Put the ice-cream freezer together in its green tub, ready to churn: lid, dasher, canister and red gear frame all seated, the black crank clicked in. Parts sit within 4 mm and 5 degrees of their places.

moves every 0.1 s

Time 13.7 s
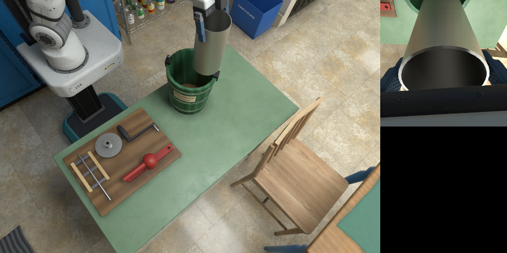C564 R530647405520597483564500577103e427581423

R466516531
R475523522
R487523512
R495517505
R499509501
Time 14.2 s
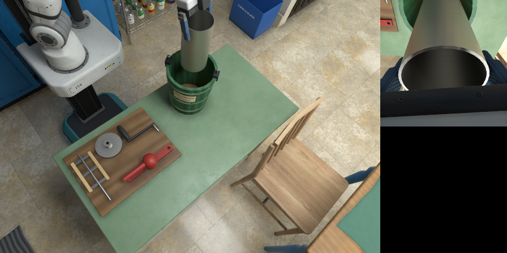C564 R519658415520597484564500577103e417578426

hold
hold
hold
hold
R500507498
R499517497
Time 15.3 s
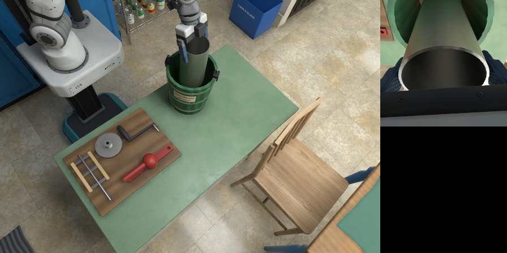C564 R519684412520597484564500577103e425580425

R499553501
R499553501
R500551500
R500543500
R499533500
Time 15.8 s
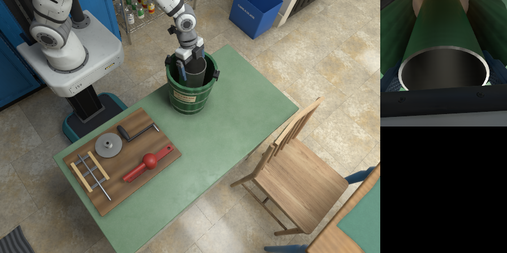C564 R519710412520597484564500577103e440587424

R498524501
R499519501
R500514500
R500509500
R499507500
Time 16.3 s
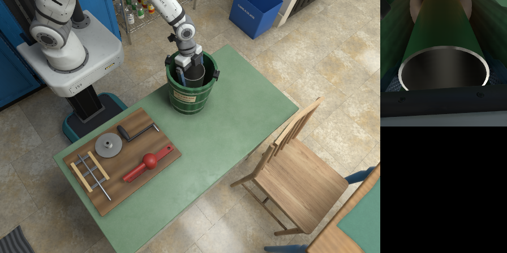C564 R519719412519597484564500577103e447591424

R499506500
R500503500
hold
hold
R500499500
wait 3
R500500500500500500514
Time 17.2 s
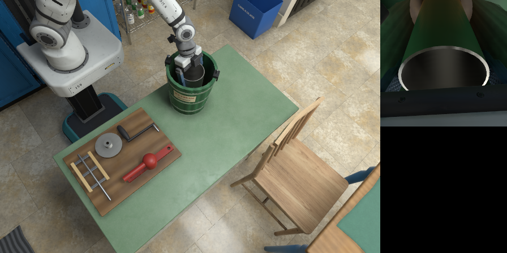C564 R518720412519597484564500577103e448592424

R500501500
R500502500
hold
R500500500
hold
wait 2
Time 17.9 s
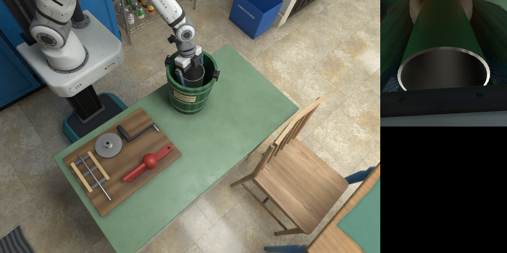C564 R519720412519597484564500577110e448592424

R500491500
R500481500
R499466500
R498458498500500500460
R493457491501501500460
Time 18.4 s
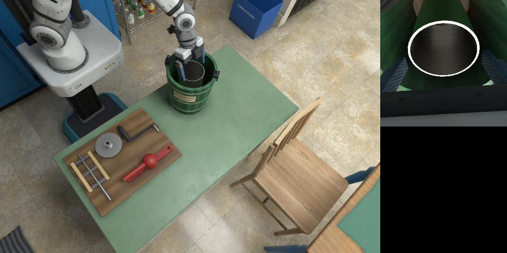C564 R518705412520597484564500577107e440587424

R486465481501501501460
R477477469501501501460
R471488460501501501460
R468497455501501502460
R467503455501501503464
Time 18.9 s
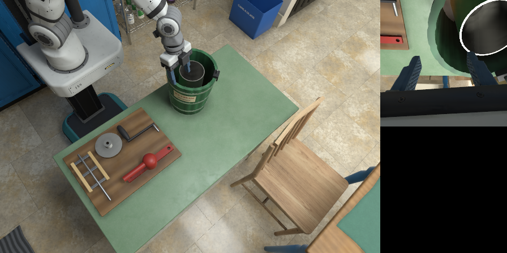C564 R504697394517597486565499576062e426581419

R467508455502502503500
R467511455502502502500
R467513455502502502500
R467514456502502503500
R467515457502503503500
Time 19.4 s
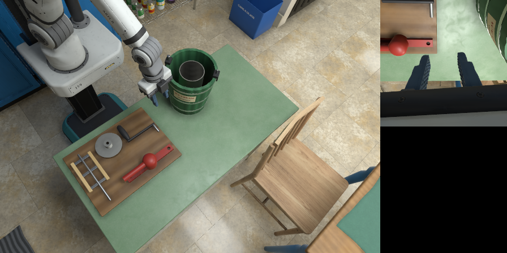C564 R487703371513599490568498574040e422580410

R467517457502503503500
R467518457501502503500
R468518457501502503500
R468519457502502503500
R468519457502502503500
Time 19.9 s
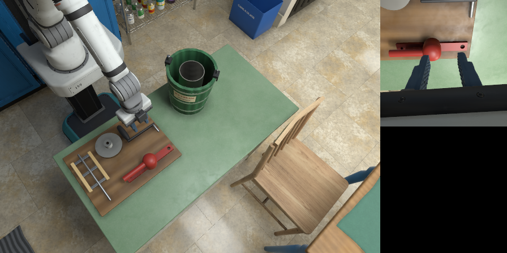C564 R470713349508599494571498571040e422584397

R468519457502502503500
R468519457501502503500
R468520458501502503500
R468520458501502503500
R468520458502502503500
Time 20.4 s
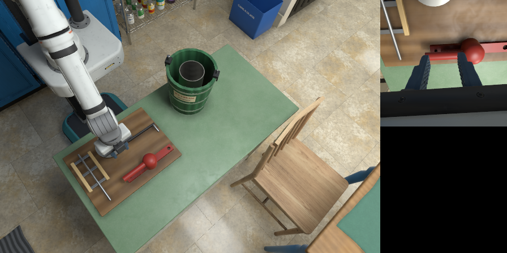C564 R455722329504600497573499568040e421591380

R468521458502502503500
R469522458501502503500
R470523460
R473522464500501502500
R477521470
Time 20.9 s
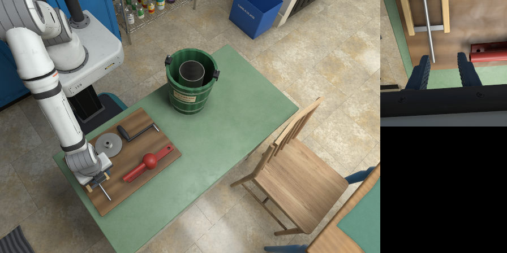C564 R439733309501600500575499566040e417602362

R485517480
R492513489
R497507496
hold
hold
hold
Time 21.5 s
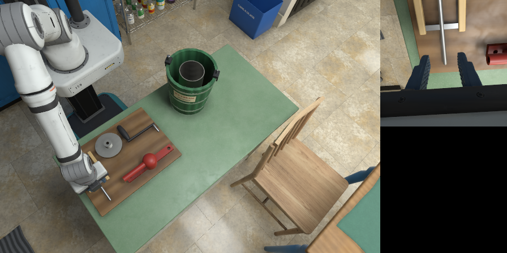C564 R435739303500600500575500566040e416607356

hold
R503505496
R506512492500501500500
R511522486
R514528482500502500500
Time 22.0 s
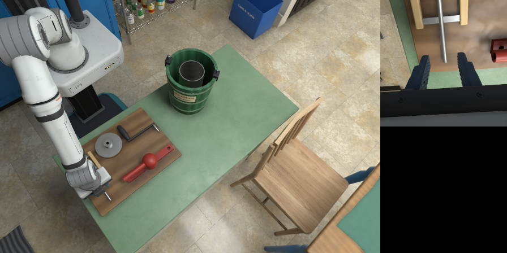C564 R438746298500600500576500566040e418612353

R512530485
R507528491
R503523497500501499500
R501518499500501499469
R500514500
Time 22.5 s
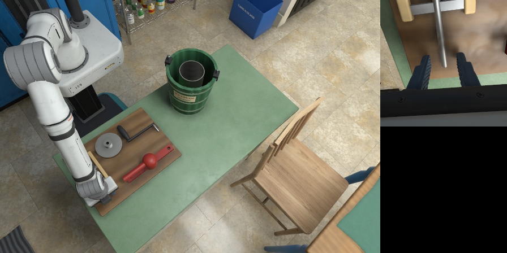C564 R441758295500600501577499564033e422623345

R499510500
R499505500
hold
hold
R500500501500500500497
hold
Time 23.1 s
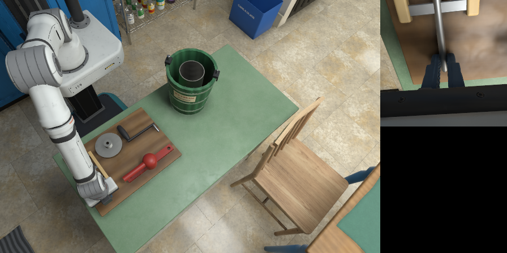C564 R441760295500600500577500564010e422625344

hold
hold
R500492500
R499483501
R497469504
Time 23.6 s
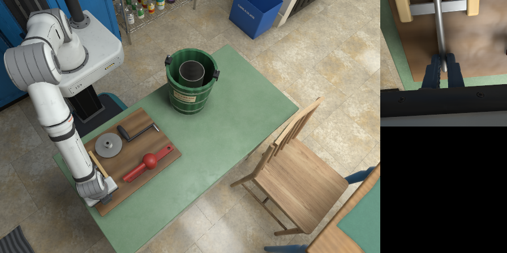C564 R441757295500600500577499564010e422623346

R494458507
R490450511
R487447515
R486446517
R486447516500500501500
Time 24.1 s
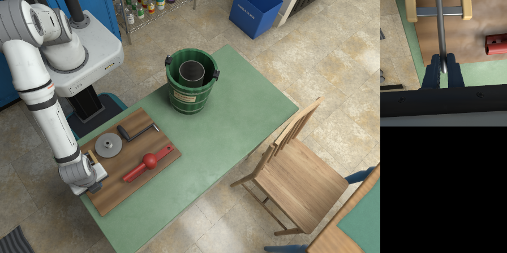C564 R436733301501600500577499564010e415604359

R488453514
R489459512
R491464511
R491465510
R493465508
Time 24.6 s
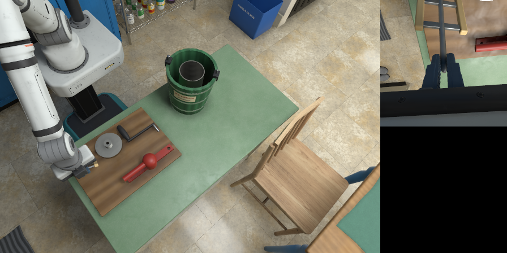C564 R431713307500600499577500564009e409591374

R496464506
R501460508
R508456512501500500495
R517456521
R524460529500500500500
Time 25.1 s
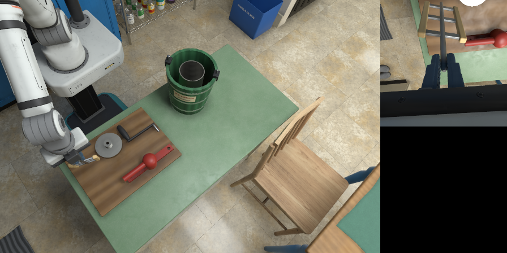C564 R432691314500600500577500564009e405583388

R529464535499500499500
R532467537
R533470539499500499500
R534473539499500499500
R534474540
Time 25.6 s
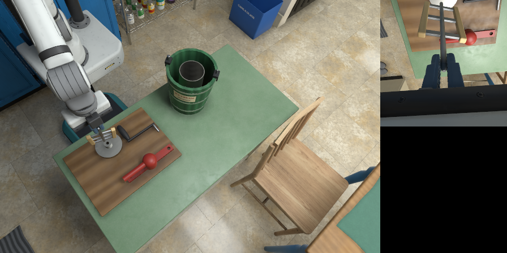C564 R449674333501600498577501564009e404577406

R535475541499500498500
R535476541
R535477542
R536478542499499499500
R536478541499499498500
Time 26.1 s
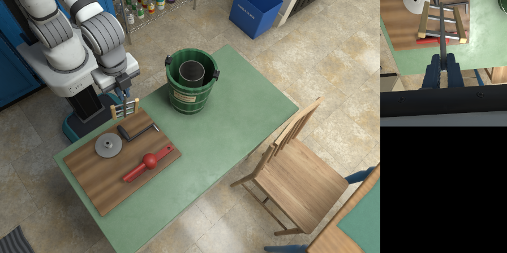C564 R467662354503600496577501564009e401575417

R536478542499500498500
R536479542
R537480542499500499500
R536481542
R536480543500500498500
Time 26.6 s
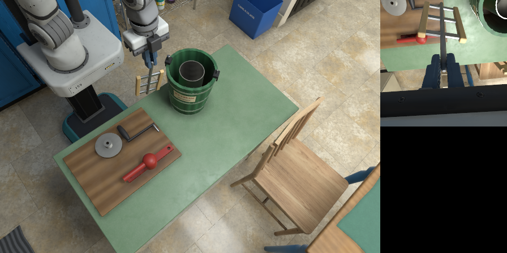C564 R484652373504600493577501564009e402575421

R537480542499500498500
R537481542499500498500
R537483543
R537484544500500499500
R536485543
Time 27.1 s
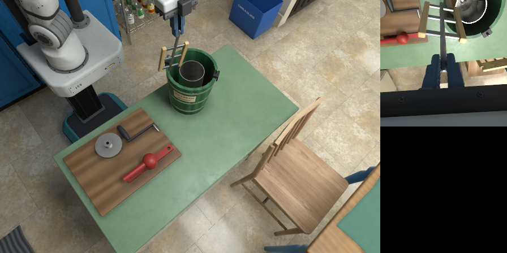C564 R502642395506599492577501564009e410576422

R534489540500500499500
R530493534
R521499524
R512504514
R504504506
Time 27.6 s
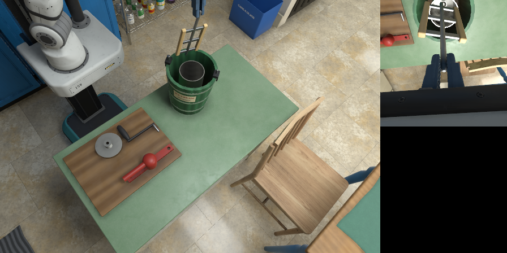C564 R518639412507599491577500564009e421579424

hold
R500500500
hold
R500501500
R499507501498499498500
R499515502496499496500
